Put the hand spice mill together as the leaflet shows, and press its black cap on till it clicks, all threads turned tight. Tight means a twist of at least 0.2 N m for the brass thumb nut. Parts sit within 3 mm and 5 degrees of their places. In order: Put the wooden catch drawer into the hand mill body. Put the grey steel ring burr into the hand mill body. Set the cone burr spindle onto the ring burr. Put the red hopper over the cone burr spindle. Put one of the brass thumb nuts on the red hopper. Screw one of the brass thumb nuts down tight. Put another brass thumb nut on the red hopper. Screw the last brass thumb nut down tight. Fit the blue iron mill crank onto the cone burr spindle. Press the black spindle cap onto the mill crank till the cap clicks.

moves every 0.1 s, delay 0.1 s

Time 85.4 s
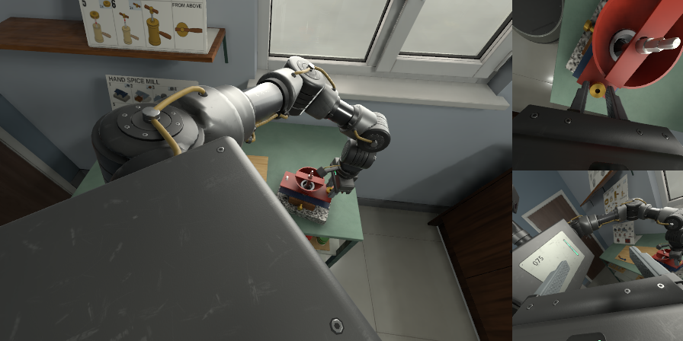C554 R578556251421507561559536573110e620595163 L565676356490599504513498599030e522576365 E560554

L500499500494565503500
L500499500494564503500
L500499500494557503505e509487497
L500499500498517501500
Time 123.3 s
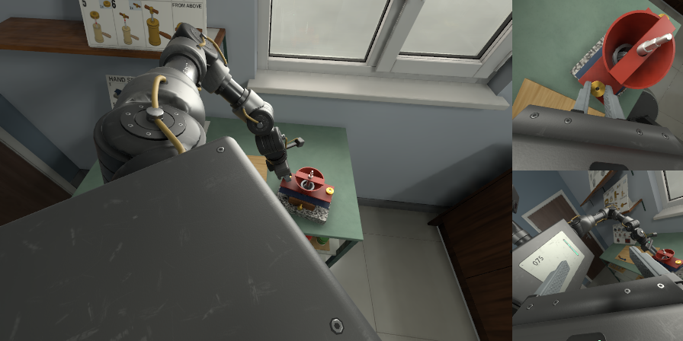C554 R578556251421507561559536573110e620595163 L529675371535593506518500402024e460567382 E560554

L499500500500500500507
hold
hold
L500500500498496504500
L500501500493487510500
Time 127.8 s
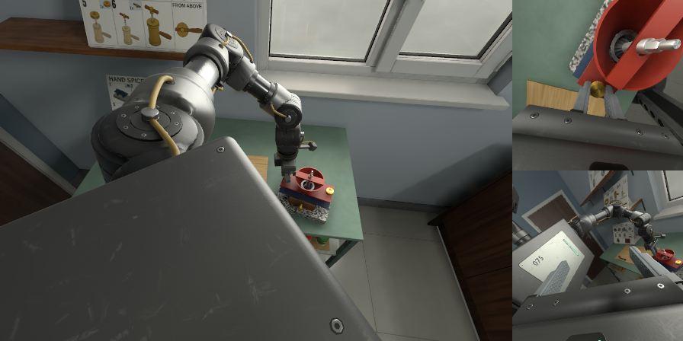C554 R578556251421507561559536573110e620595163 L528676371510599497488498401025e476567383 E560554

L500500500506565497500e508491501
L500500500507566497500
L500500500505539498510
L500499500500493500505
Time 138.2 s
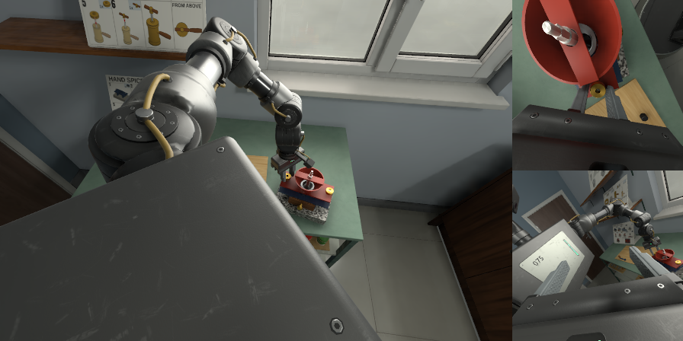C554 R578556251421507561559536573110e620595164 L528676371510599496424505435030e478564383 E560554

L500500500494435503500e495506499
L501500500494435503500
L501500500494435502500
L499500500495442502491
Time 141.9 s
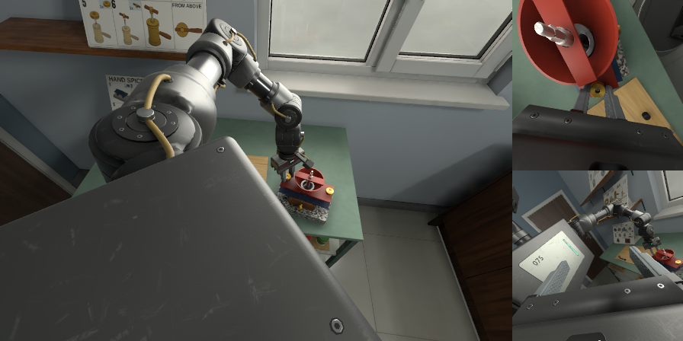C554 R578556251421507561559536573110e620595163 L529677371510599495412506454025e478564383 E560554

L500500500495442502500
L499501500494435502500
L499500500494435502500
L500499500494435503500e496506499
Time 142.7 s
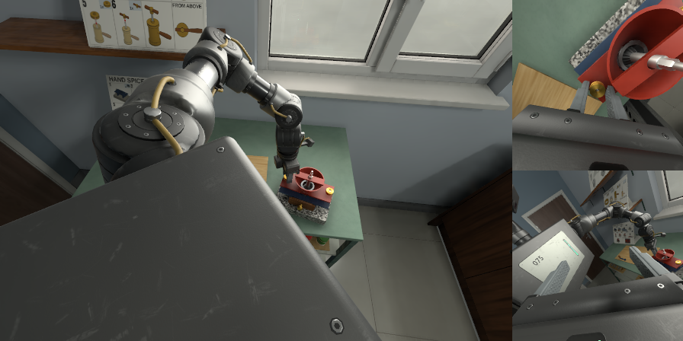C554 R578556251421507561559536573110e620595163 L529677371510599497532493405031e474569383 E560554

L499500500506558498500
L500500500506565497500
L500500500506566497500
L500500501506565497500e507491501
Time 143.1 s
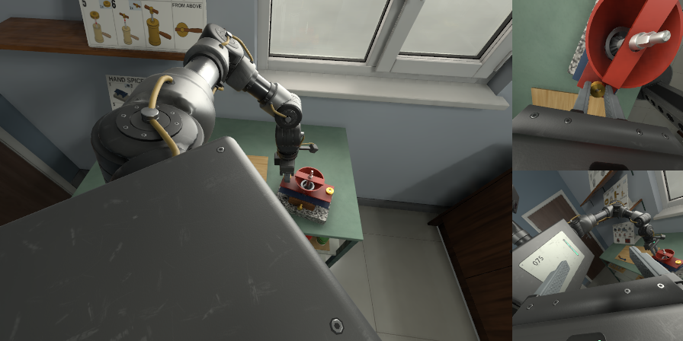C554 R578556251421507561559536573110e620595164 L529677371510599496477499403025e476567383 E560554

L500500501507566497500
L500499501507557497510
L500499501503516499506
L500499501498471501500
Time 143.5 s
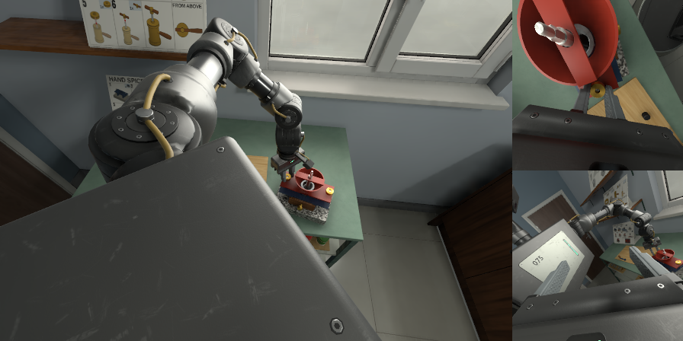C554 R578556251421507561559536573110e620595163 L529677371510599495412506454025e479564383 E560554

L499500500495443502500
L499500500494435502500e495507499
L500500500494434503500
L500500500494434503500
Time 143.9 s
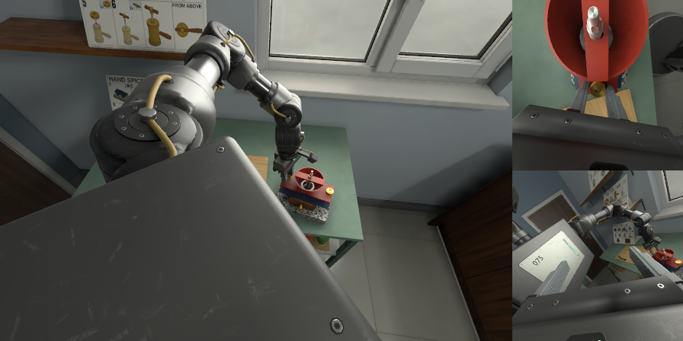C554 R578556251421507561559536573110e620595163 L529677371510599496449502414031e477566383 E560554

L500500500494435503500
L500500500495443502491
L500500500498483500500
L500500500503529499500e504495501
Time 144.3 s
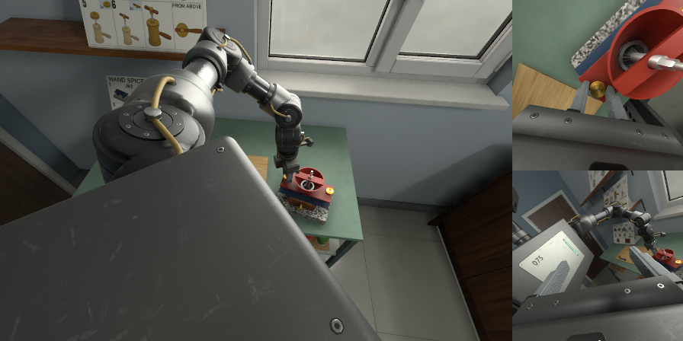C554 R578556251421507561559536573110e620595163 L528677371510599497532494406031e474569382 E560554

L500500500506558498500
L501499499506564497500
L500500499506566497500
L500500500506564497500e507492501
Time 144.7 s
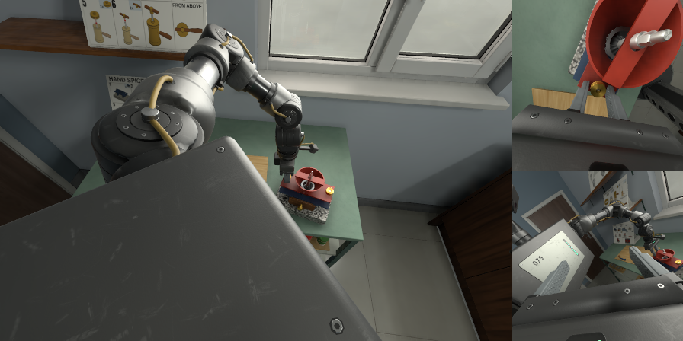C554 R578556251421507561559536573110e620595163 L529677371510599496476499403027e476567383 E560554

L500500501507565497500
L500500501506558498506
L500500501502516499500
L500500501498475501500
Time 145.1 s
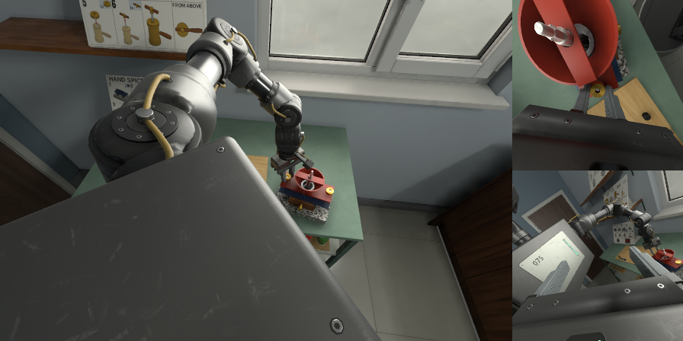C554 R578556251421507561559536573110e620595163 L529677371510599496412507454026e478564383 E560554

L499500500497467501500
hold
L500500499500496500500
hold
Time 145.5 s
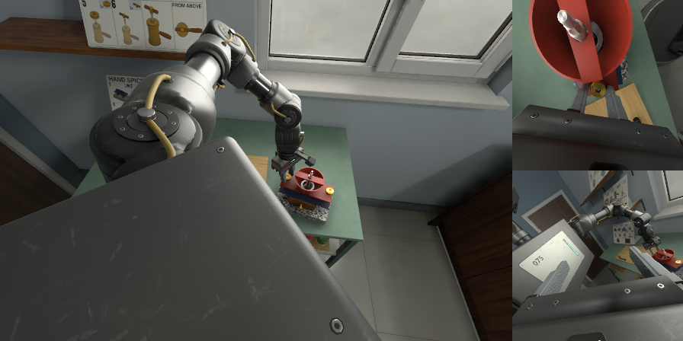C554 R578556251421507561559536573110e620595163 L529677371510599496426505433031e477566383 E560554

hold
L500499500
hold
hold
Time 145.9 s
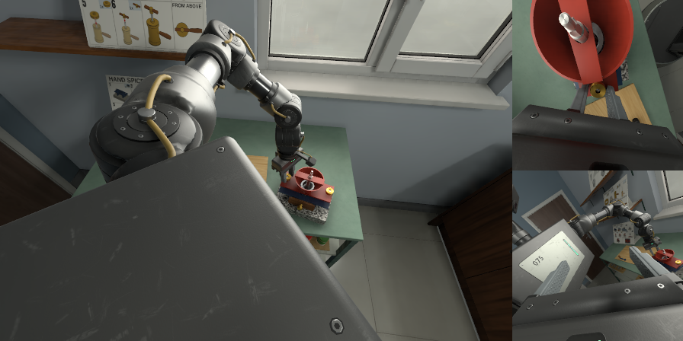C554 R578556251421507561559536573110e620595163 L529677371510599496427505432031e477566383 E560554

hold
hold
L500500500497476501500
L500500500495451502500e497502500
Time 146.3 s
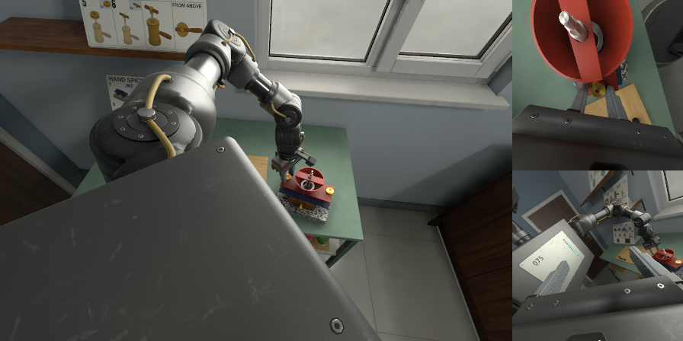C554 R578556251421507561559536573110e620595163 L529677371510599496427505432031e477565383 E560554

L499500500494437503500
L499500500494436503500
L499500500494435503500
L500500500495443502491
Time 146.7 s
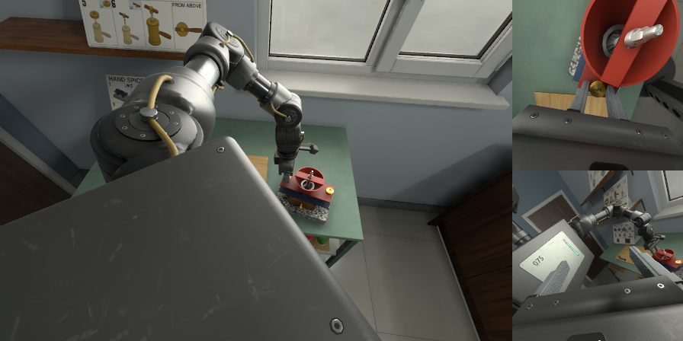C554 R578556251421507561559536573110e620595163 L528676371510599496491497400031e476567383 E560554

L500500500498483501500
L500501499503529499500e503495501
L501500501506557498500
L501500500506565497500
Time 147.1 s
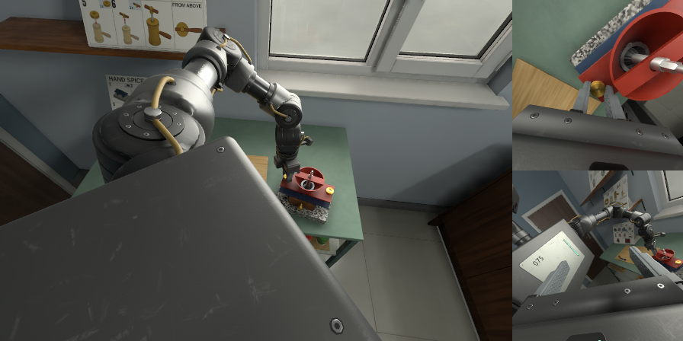C554 R578556251421507561559536573110e620595164 L528676371510599496520495402025e475568383 E560554

L501500500506565497496
L501500500506565497500
L500500500507565497500e507491501
L500500500506558497510
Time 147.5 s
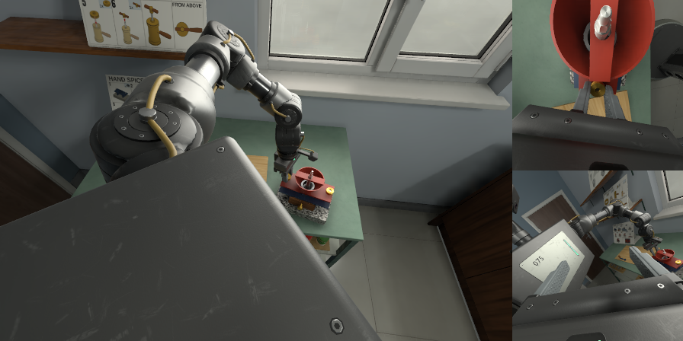C554 R578556251421507561559536573110e620595163 L529676370510599496438503422025e477566383 E560554

L500499500502516499506
L500499500498471501500
L500500500495443502500
L499500500494435502500
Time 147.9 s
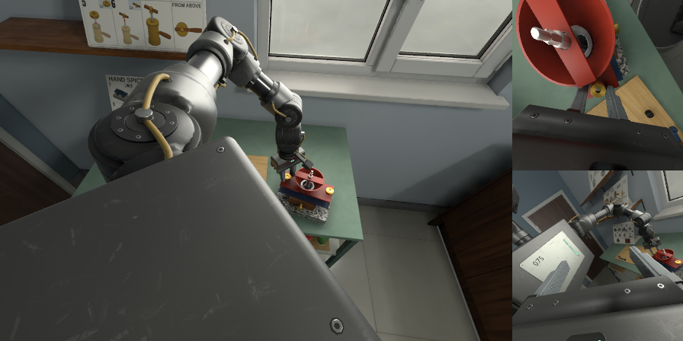C554 R578556251421507561559536573110e620595164 L528676371510599496418506443031e478564383 E560554

L499500500494435502500e495506499
L500500500494435503500
L501500500494434503500
L500500500494442502491
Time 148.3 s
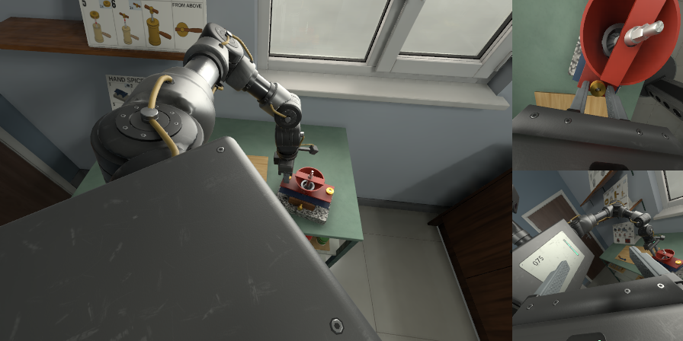C554 R578556251421507561559536573110e620595163 L529677371510599496491497400031e476567383 E560554

L500500500498484500500
L500500500503529499500
L500500500506557498500e508493501
L500500500506565497500
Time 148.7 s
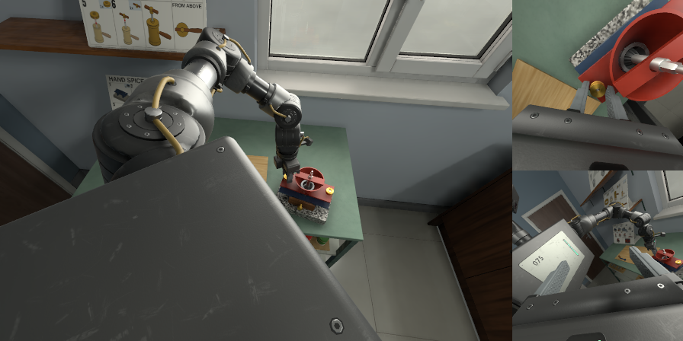C554 R578556251421507561559536573110e620595163 L529677371510599496520494402031e475569382 E560554

L500500500506566497500
L500500500506565497500
L500499500507565497500e508491501
L500500500506557497506
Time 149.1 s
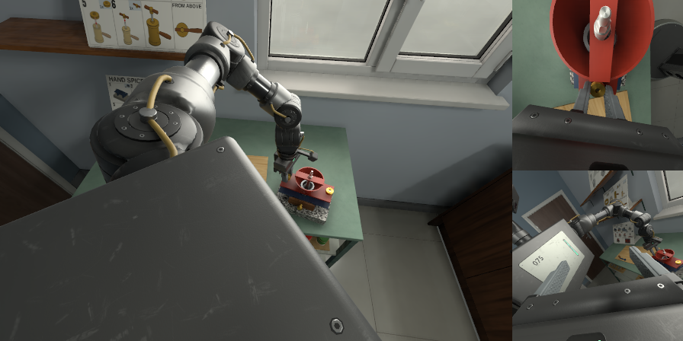C554 R578556251421507561559536573110e620595164 L528677371510599495437503422025e477566383 E560554

L500500501502517499500
L500500501498471501500
L500500500495442502500
L499500500494435503500
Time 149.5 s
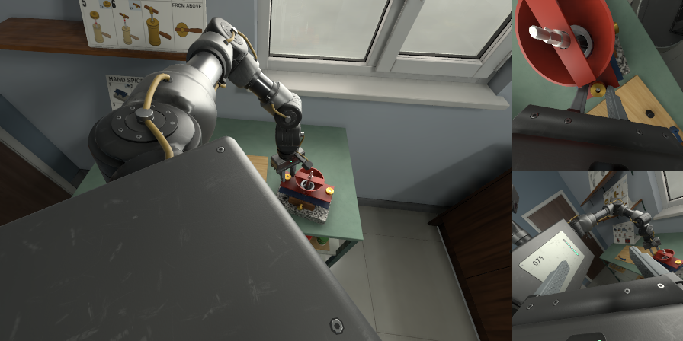C554 R578556251421507561559536573110e620595163 L529677371510599496418506443031e478565383 E560554

L499500500494435503500e497506499
L500500500494435503500
L501499500494435502500
L500500500494442502491
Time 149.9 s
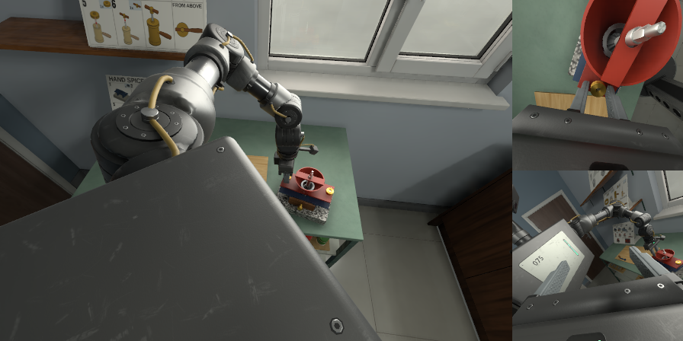C554 R578556251421507561559536573110e620595163 L529677371510599496490497400031e476568383 E560554

L500500500499484501500
L500500500503529499500e505495501
L500500500506557498500
L500500500506564497500
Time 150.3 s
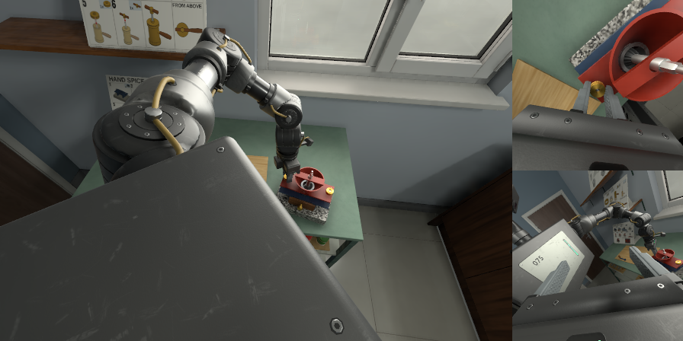C554 R578556251421507561559536573110e620595163 L529677371510599496519495402025e475569383 E560554

L500500500506565497500
L500500500506566497496
L500500501507565497500e508491501
L500499501507557497510
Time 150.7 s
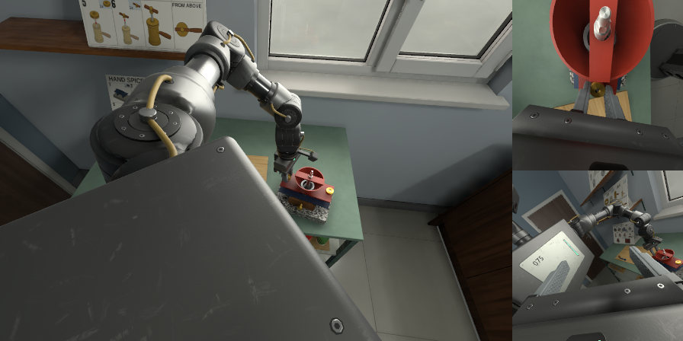C554 R578556251421507561559536573110e620595163 L529677370510599495437502422025e477566383 E560554

L500499501503516499506
L500499501498475501500
L499500500497467501500
L499500500498482500500
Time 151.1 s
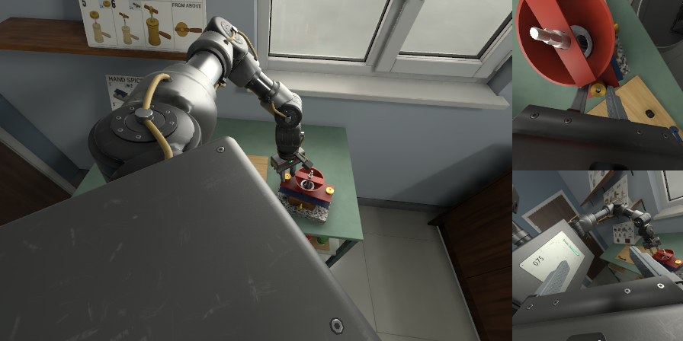C554 R578556251421507561559536573110e620595164 L528676371510599496417506444031e478564383 E560554

hold
hold
hold
hold
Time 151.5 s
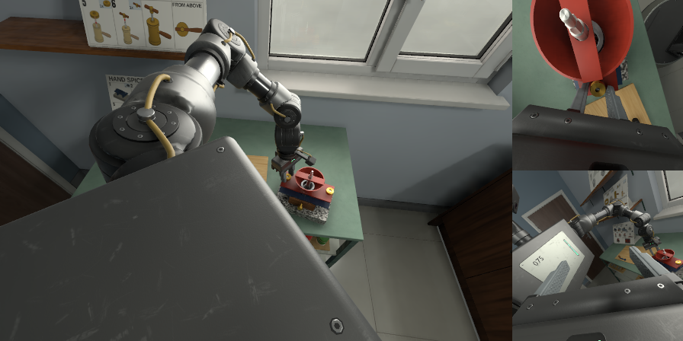C554 R578556251421507561559536573110e620595163 L529676371510599496427505432031e477565383 E560554

hold
hold
L500500500498476502500
L500500500496451503500
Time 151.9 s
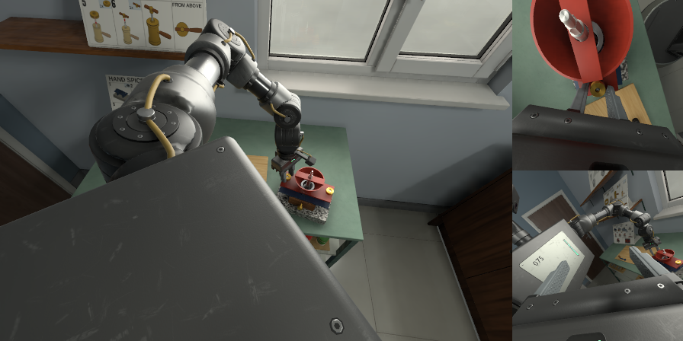C554 R578556251421507561559536573110e620595163 L529676371510599496428505431031e477565383 E560554

L501500500494436503500e496506499
L500500500494435502500
L500500500494435502500
L499500500494443502491
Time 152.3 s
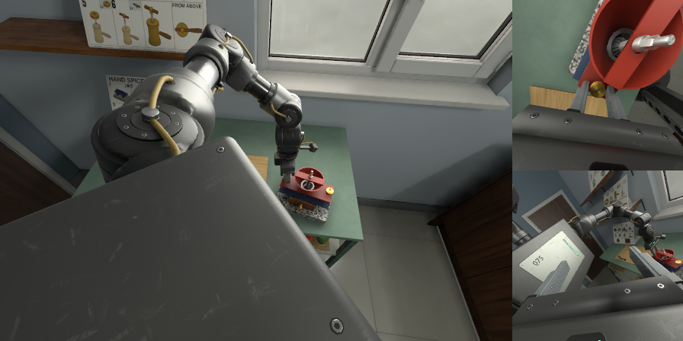C554 R578556251421507561559536573110e620595163 L529677371510599496503496400031e475568383 E560554

L500500500498484501500
L501500500503530499500e505495501
L501500500506558498500
L500500500506565497500
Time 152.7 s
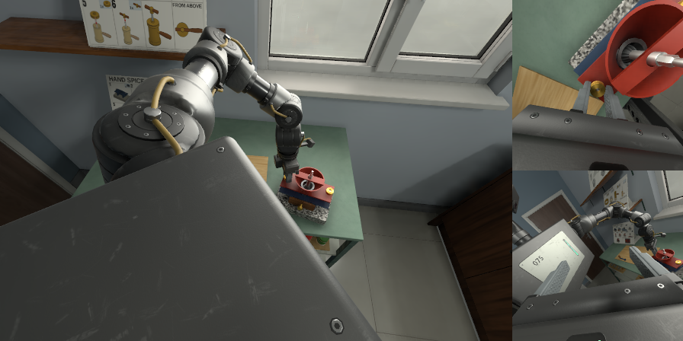C554 R578556251421507561559536573110e620595164 L529677371510599497509496401025e475569383 E560554

L500500500506565497500
L500500500506564497496e506492501
L500500500506565497500
L500500500506557497510
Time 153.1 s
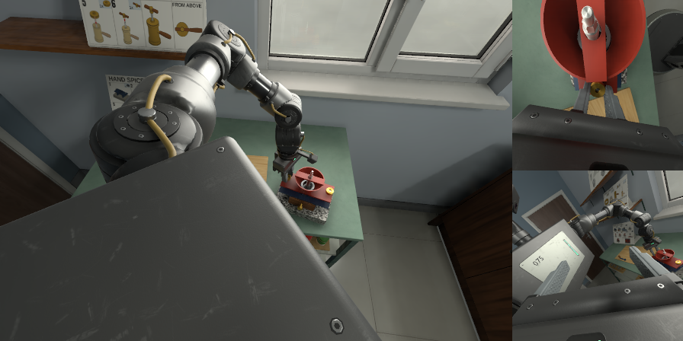C554 R578556251421507561559536573110e620595163 L529677370510599495429504429025e477566383 E560554

L500499500503517499506
L500499500498471501500
L499500501495442502500e496506499
L500500501494435502500
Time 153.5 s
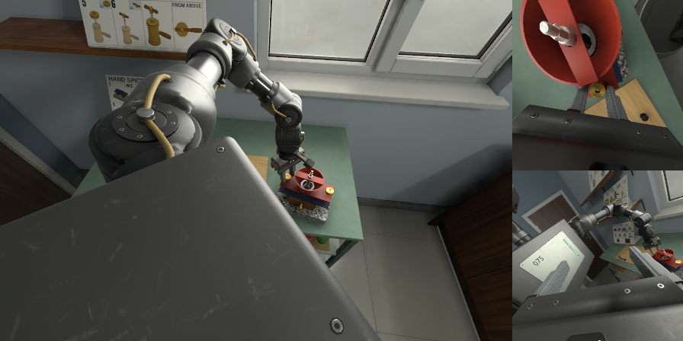C554 R578556251421507561559536573110e620595164 L529676371510599496425505435031e478565383 E560554

L500500500494435502500
L500500499494435503500
L500500500494435503500
L500500500494442502491e498505499
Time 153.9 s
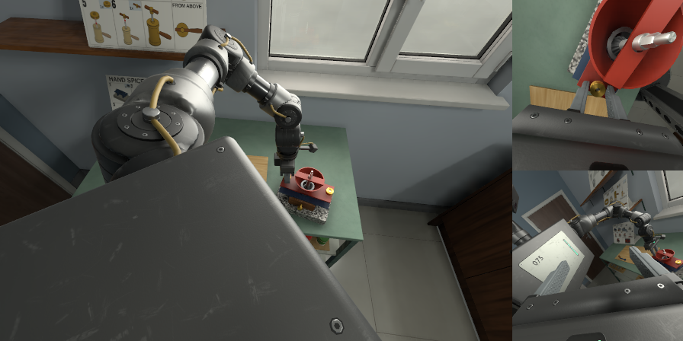C554 R578556251421507561559536573110e620595163 L529677371510599496502496400031e475568383 E560554

L500500500498483500500
L500500500503529499500
L501500500506558498500
L500500499506565497500
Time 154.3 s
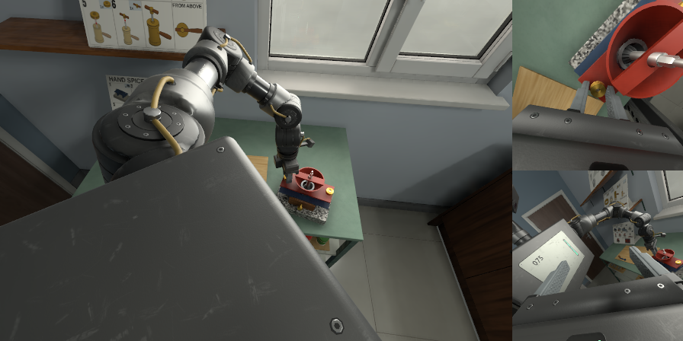C554 R578556251421507561559536573110e620595163 L529677371510599496509495401027e475569382 E560554

L500500500506565497500e507493501
L500500500506565497500
L500500501507565497494
L500500501506558497510
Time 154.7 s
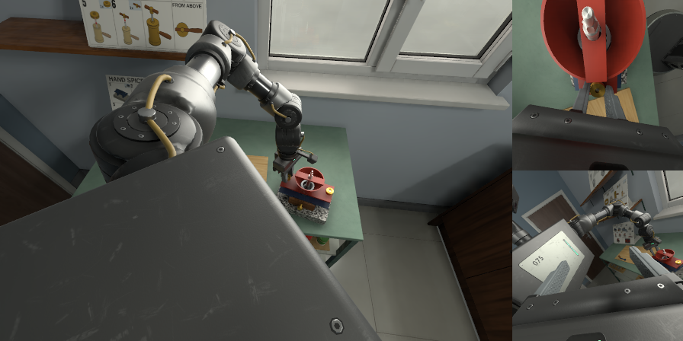C554 R578556251421507561559536573110e620595163 L529677370510599495429504429026e477566383 E560554

L500499501503517500504
L500500501499471502500e501500500
L500500500497443504500
L500500500497437504500
